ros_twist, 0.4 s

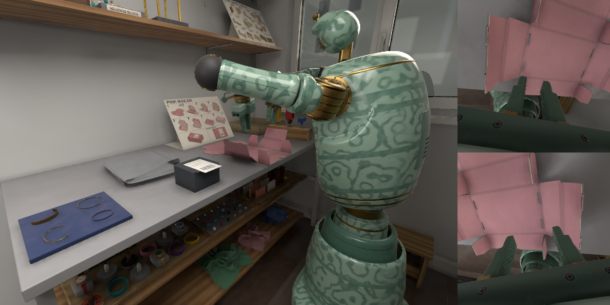R 488 -128 155, -1 26 -97, 10 -96 -26, 56. L 465 117 155, 3 -25 -97, 1 -97 25, 23. Base. Camera -100 876 338, 63 -71 -30, -75 -66 -2

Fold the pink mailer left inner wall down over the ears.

right_twist: {linear: {x: -0.010, y: 0.072, z: -0.022}, angular: {x: -0.22, y: -0.22, z: 1.14}}
right_gripper: {position: 0.058}
left_twist: {linear: {x: -0.188, y: -0.004, z: -0.075}, angular: {x: 0.46, y: -0.29, z: 0.05}}
left_gripper: {position: 0.022}
cmd_vel: {linear: {x: 0.000, y: 0.000}, angular: {z: 0.000}}
